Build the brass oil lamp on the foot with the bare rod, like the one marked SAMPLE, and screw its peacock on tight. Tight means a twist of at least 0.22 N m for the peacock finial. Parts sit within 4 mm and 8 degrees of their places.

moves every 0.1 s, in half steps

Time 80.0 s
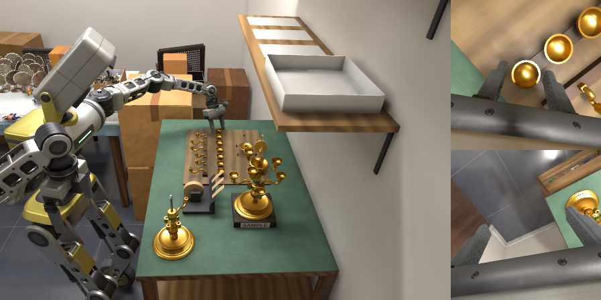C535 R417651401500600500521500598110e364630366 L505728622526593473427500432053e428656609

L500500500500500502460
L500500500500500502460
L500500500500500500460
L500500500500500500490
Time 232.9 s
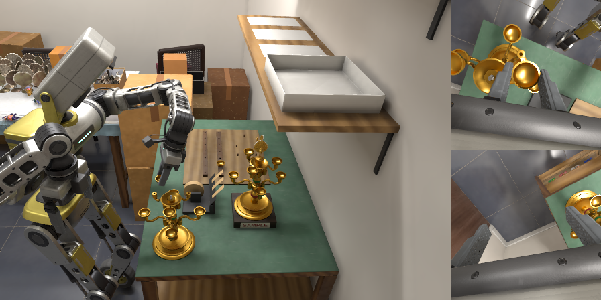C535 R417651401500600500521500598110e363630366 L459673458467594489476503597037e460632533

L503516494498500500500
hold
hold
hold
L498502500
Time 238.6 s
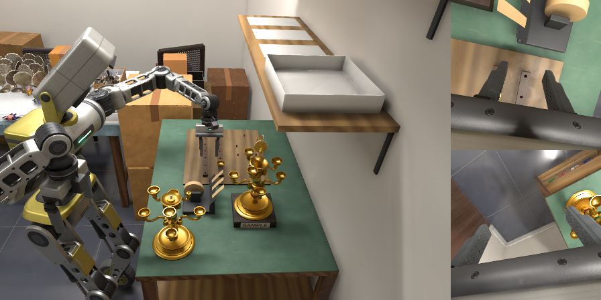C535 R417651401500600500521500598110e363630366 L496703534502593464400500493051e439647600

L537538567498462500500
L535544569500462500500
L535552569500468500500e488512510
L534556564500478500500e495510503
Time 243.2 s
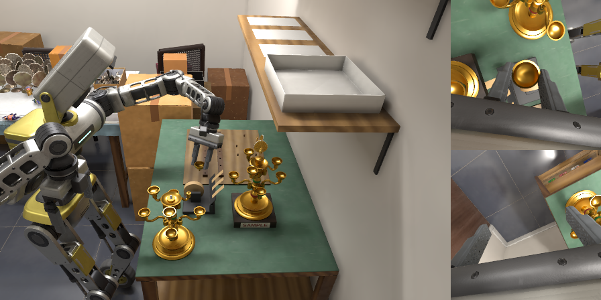C535 R417651401500600500521500598110e363630366 L488678485481591464410498543037e459636564

L473464404498530502500
L475476409500524502500
L475490419500514500500
L483508446498506500500
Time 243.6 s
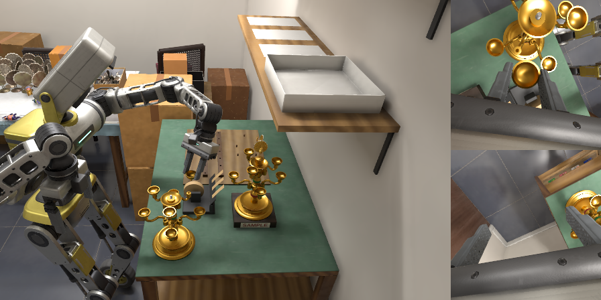C535 R417651401500600500521500598110e363630366 L482673465474591468419497558037e461634545

L494520477498502500500
L501516496
hold
hold
L500500500
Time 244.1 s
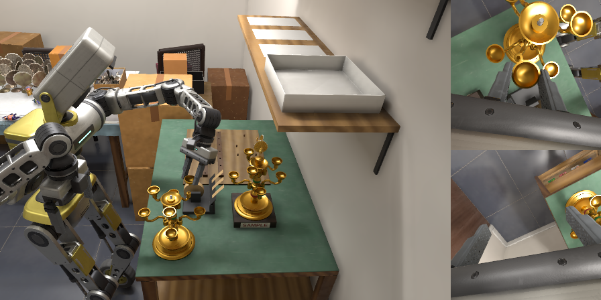C535 R417651401500600500521500598110e363630366 L482675462474591467419498559037e462635543

L501500496
L499500492
L500502490
L500502488
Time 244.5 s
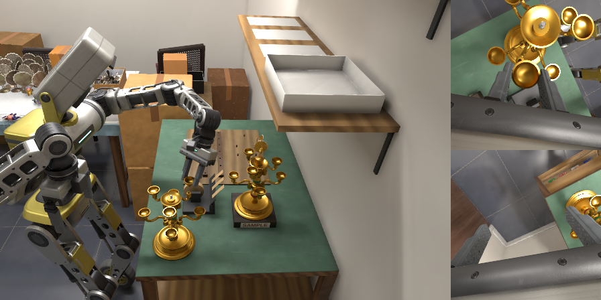C535 R417651401500600500521500598110e363630366 L482676460474591467419498559037e462636541

L500502488
L500502490
L500502490
L500502490
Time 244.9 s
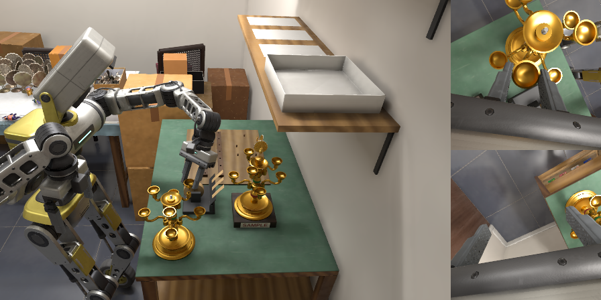C535 R417651401500600500521500598110e363630366 L482676458474591467419498559037e461636539

L498504489
L500504490
L499506492e497492493
L499508496e501498494
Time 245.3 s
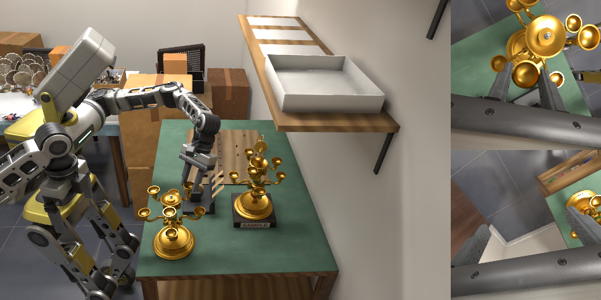C535 R417651401500600500521500598110e363630366 L481677456474591467419498559037e461635537

L498508498e500500498
L500510500e502504498
L500510500
L500510500
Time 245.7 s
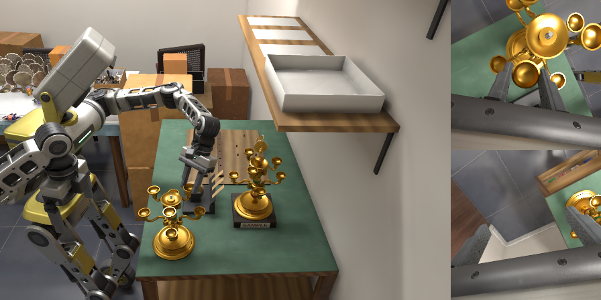C535 R417651401500600500521500598110e363630366 L481679456474591467419498559037e461636537

L500510500
L500508500
L500506500
L500502500
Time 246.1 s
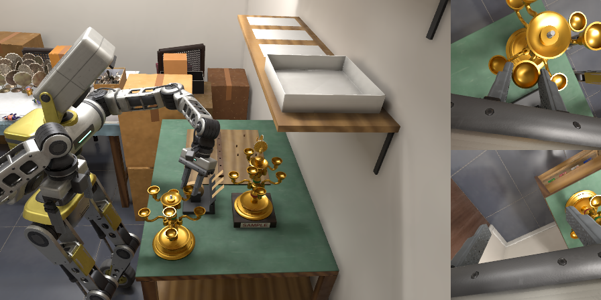C535 R417651401500600500521500598110e363630366 L481681456474591467419498559037e462637537

hold
hold
L500498500502500500514
hold
hold
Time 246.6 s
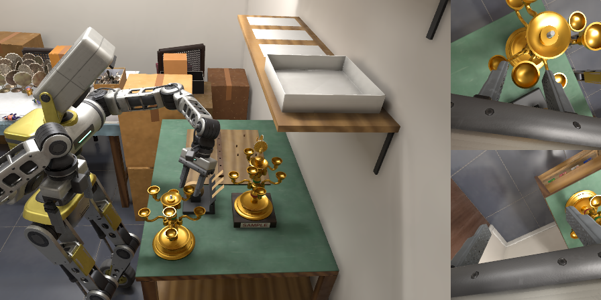C535 R417651401500600500521500598110e363630366 L481681456474591468419497559051e462637537

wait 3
L503488505
L510476514498500500497
L523472542498496500500
L535478571500490500500
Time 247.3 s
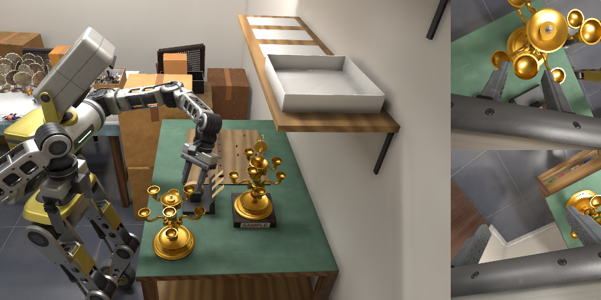C535 R417651401500600500521500598110e363630366 L484677460474591467419498558048e462636540

L545488593498478502500
L548500603495466503500
L549508608493454503500
L549514606493448503500
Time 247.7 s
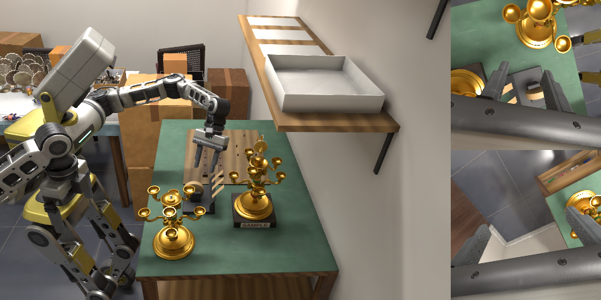C535 R417651401500600500521500598110e363630366 L494676481482589459407498537048e460637561

L549516606492446501500e468506604
L549518606492444501500
L549518608492444501500
L549522608492444499500
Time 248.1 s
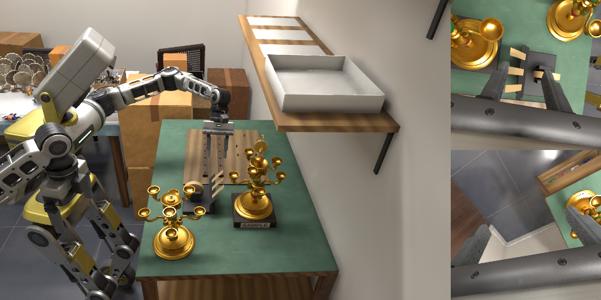C535 R417651401500600500521500598110e363630366 L504680504500586450400498496048e453639582

L549524608494444499500
L549524610494442499500
L550524610492442497500
L552526610493442495500
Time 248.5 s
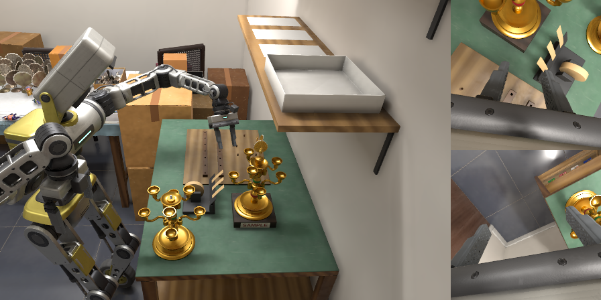C535 R417651401500600500521500598110e363630366 L515685528524583450411498455048e443643596

L552528610495442495500e459508540
L552530610495442493500
L552530610495440493500
L552532612495440493500
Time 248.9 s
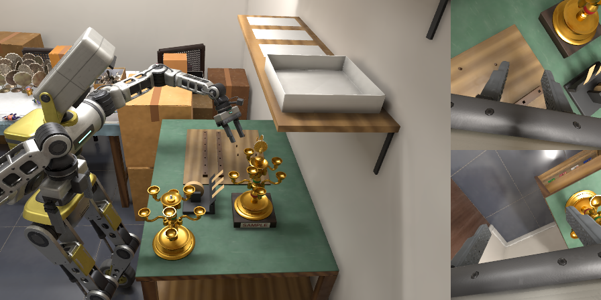C535 R417651401500600500521500598110e363630366 L527691551547580462438499421048e436646603

L552534612497440491500
L552536610499440492500
L555538609499444492500
L553542604499450494500e519504485
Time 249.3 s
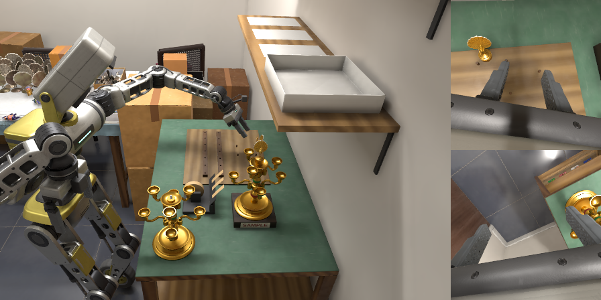C535 R417651401500600500521500598110e363630366 L538699575563576485477499403048e435649604

L549544593499464496500
L546544579501478496500
L532540550500488498500
L521530520
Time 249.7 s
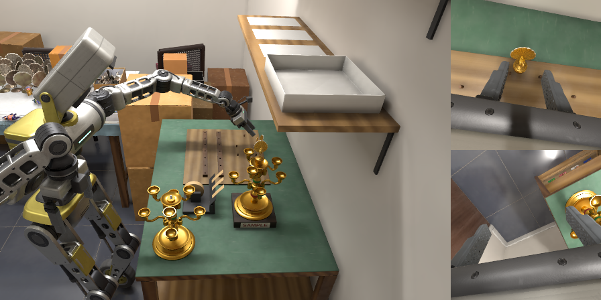C535 R417651401500600500521500598110e363630366 L547709592567574497497499400048e440652600

L510516504
hold
hold
hold
L514502498502494500500
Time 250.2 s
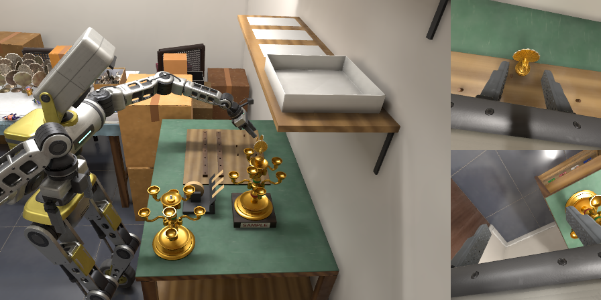C535 R417651401500600500521500598110e363630366 L548711593567574497497499400048e442653598

L529506497502486500500
L535510498502474500500
L533516499502468500500
L520536499500478500500
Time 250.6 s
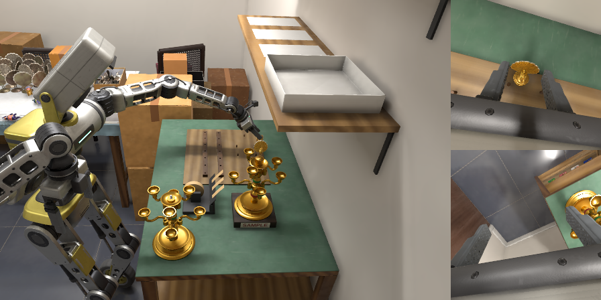C535 R417651401500600500521500598110e363630366 L555713592566574509514500401048e449654590

L506562501
L500572502500498500500
L500570500
L498562500
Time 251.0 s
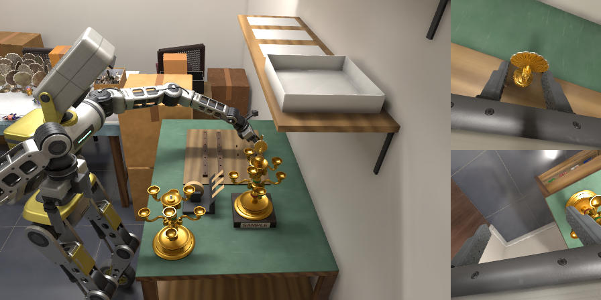C535 R417651401500600500521500598110e363630366 L556724592566574512518500402048e452661585

L500536500
L498516500
hold
hold
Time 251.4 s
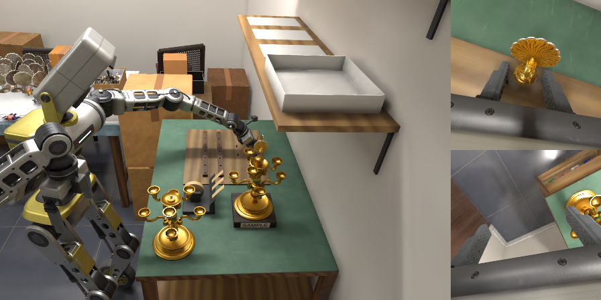C535 R417651401500600500521500598110e363630366 L556731592566574512517500402048e452664583

L500500500500500500460
L500500502500500500460
L500500500500500500469
hold
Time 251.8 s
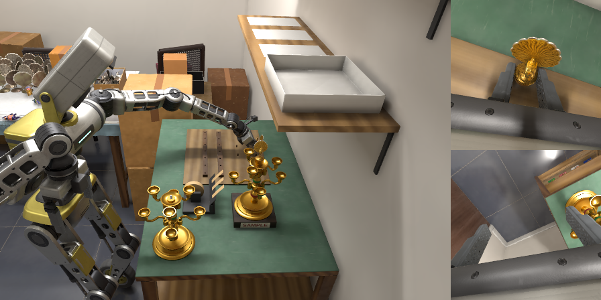C535 R417651401500600500521500598110e363630366 L556731592566574512517500402031e452664583

hold
hold
L500488500
L500472498
L495448491
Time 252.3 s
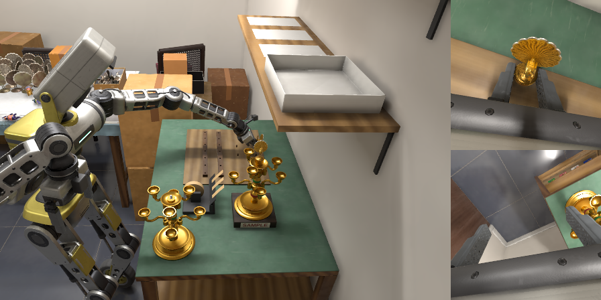C535 R417651401500600500521500598110e363630366 L556729592566575512518500402031e452662584

L487432480
L474426459
L462430437500502500500e474442536
L456436424e475446528
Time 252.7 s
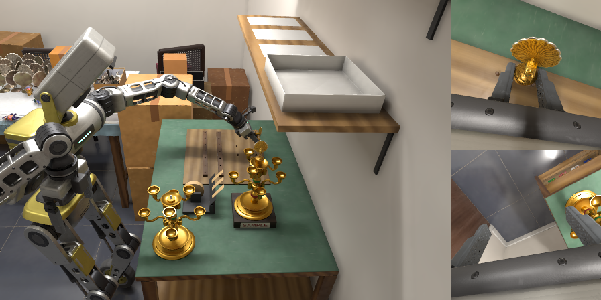C535 R417651401500600500521500598110e363630366 L552716586566574512517500402031e447651592

L453442419500502500500
L451450417500504500500
L449454414
L450456412500504502500
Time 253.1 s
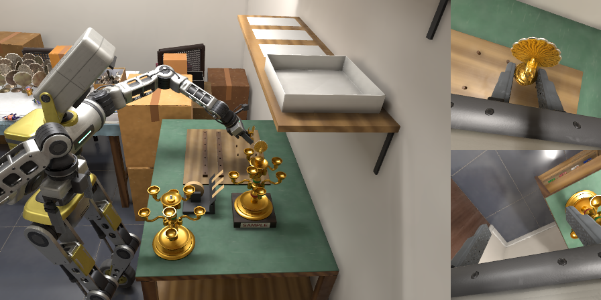C535 R417651401500600500521500598110e363630366 L540703566566574511515501401031e443644596

L450456411
L448460410500504500500e504474490
L449462408500504500500e509472483
L448464410500504500500e514474476
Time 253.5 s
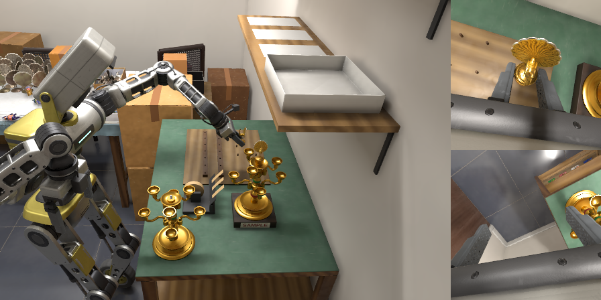C535 R417651401500600500521500598110e363630366 L529694547567574509512501401031e444639594

L448466410
L448466410500504500500
L448466410500504502500
L448468410500504502500e522468455
